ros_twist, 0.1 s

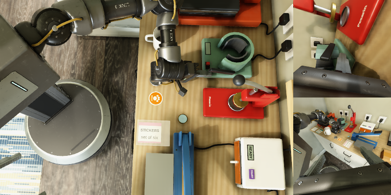R 369 -41 1238, 10 83 -54, 99 -6 10, 110. L 457 610 903, 58 73 -35, -23 -26 -94, 0. Camera 544 201 1945, -17 15 -97, 68 73 0

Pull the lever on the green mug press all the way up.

right_twist: {linear: {x: 0.000, y: 0.000, z: 0.000}, angular: {x: 0.00, y: 0.00, z: 0.00}}
right_gripper: {position: 0.110}
left_twist: {linear: {x: 0.009, y: 0.009, z: 0.023}, angular: {x: -0.02, y: 0.01, z: -0.01}}
left_gripper: {position: 0.031}
